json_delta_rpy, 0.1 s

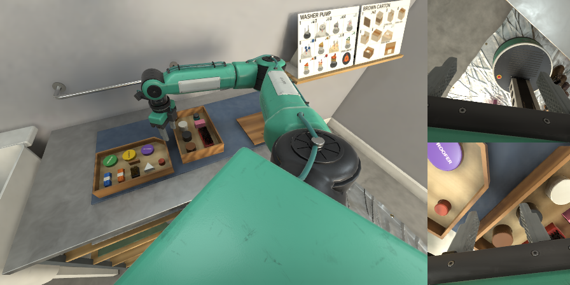R 517 -291 105, 0 0 -100, 42 -91 0, 56. L 447 306 345, 0 0 -100, 0 -100 0, 110. Base. Head -50 50. Camera 91 -69 570, 42 -48 -77, -76 -64 -1

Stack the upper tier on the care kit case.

{"right": {"position": {"x": 3.1, "y": 12.7, "z": -0.1}, "rotation": {"roll": 0.0, "pitch": 0.0, "yaw": -3.8}}}
